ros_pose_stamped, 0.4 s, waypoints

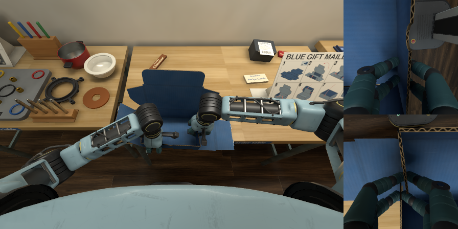R 370 -119 43, 9 -1 -100, 6 100 0, 0, tips 19 1 126, 19 14 130, -19 7 126, -19 -7 126. L 305 64 34, -7 0 -100, -100 7 7, 0, tips 19 7 131, 19 -9 131, -19 -9 131, -19 8 130. Base. Head 0 60. Camera 119 -1 632, 49 0 -87, -1 -100 0
right_pose: {position: {x: 0.3698, y: -0.1189, z: 0.0426}, orientation: {x: 0.031, y: 0.999, z: -0.001, w: 0.043}}
right_gripper: {position: 0.0000}
right_thumb: {thumb_x: 0.0189, thumb_y: 0.0009, thumb_z: 0.1260}
right_index: {index_x: 0.0186, index_y: 0.0142, index_z: 0.1297}
right_middle: {middle_x: -0.0186, middle_y: 0.0066, middle_z: 0.1265}
right_ring: {ring_x: -0.0186, ring_y: -0.0071, ring_z: 0.1264}
left_pose: {position: {x: 0.3050, y: 0.0639, z: 0.0340}, orientation: {x: 0.682, y: -0.730, z: -0.026, w: 0.026}}
left_gripper: {position: 0.0000}
left_thumb: {thumb_x: 0.0190, thumb_y: 0.0069, thumb_z: 0.1311}
left_index: {index_x: 0.0186, index_y: -0.0089, index_z: 0.1308}
left_middle: {middle_x: -0.0186, middle_y: -0.0086, middle_z: 0.1306}
left_ring: {ring_x: -0.0186, ring_y: 0.0076, ring_z: 0.1296}
base: {forward: 0.0000, left: 0.0000, turn_left: 0.000}
head: {pan: -0.008, tilt: 1.055}

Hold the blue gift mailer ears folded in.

right_pose: {position: {x: 0.3694, y: -0.1181, z: 0.0364}, orientation: {x: 0.031, y: 0.996, z: 0.000, w: 0.086}}
right_thumb: {thumb_x: 0.0191, thumb_y: 0.0179, thumb_z: 0.1134}
right_index: {index_x: 0.0186, index_y: -0.0021, index_z: 0.1236}
right_middle: {middle_x: -0.0186, middle_y: -0.0051, middle_z: 0.1203}
right_ring: {ring_x: -0.0186, ring_y: 0.0052, ring_z: 0.1198}
left_pose: {position: {x: 0.3074, y: 0.0641, z: 0.0954}, orientation: {x: 0.665, y: -0.747, z: 0.008, w: -0.004}}
left_gripper: {position: 0.0289}
left_thumb: {thumb_x: 0.0190, thumb_y: 0.0230, thumb_z: 0.1312}
left_index: {index_x: 0.0186, index_y: -0.0222, index_z: 0.1308}
left_middle: {middle_x: -0.0186, middle_y: -0.0219, middle_z: 0.1306}
left_ring: {ring_x: -0.0186, ring_y: 0.0204, ring_z: 0.1306}
base: {forward: 0.0000, left: -0.0001, turn_left: 0.000}
